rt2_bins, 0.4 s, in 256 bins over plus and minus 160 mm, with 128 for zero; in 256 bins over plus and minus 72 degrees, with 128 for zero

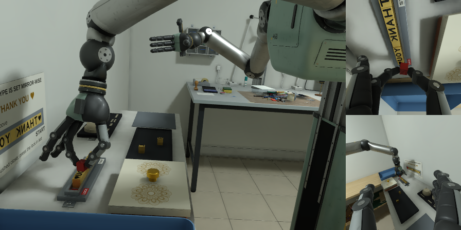R 454 -292 1124, 47 88 -7, 87 -47 -12, 126, tips 0 -75 145, 23 74 147, 0 74 147, -23 74 147. L 641 248 876, 8 29 -95, -97 24 -1, 13, tips 0 17 145, 23 -84 143, 0 -14 146, -23 -79 145. Base. Camera 474 819 1152, -5 -96 -27, -100 3 7

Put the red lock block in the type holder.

0 128 128 128 128 128 128 0 128 128 128 128 128 128 128 128 128 128 128 128 136 147 122 130 119 149 254 128 128 128 128 128 128 128 128 128 128 128 128 128 128 128
